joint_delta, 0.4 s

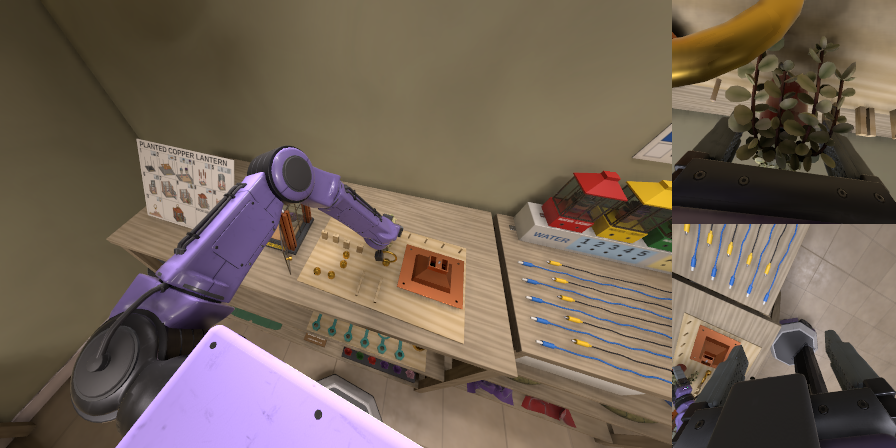R joints 167 17 -22 85 17 -91 48, 462 -480 400, 0 0 -100, -71 -71 0, 94. L joints 105 5 31 82 32 43 -69, 671 97 62, 75 2 -67, -3 100 0, 85. Torso joints 841. Base. Head 26 50. Camera 119 34 693, 58 28 -77, 44 -90 0

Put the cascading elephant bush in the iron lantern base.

L501501500501501500499494 B500500500
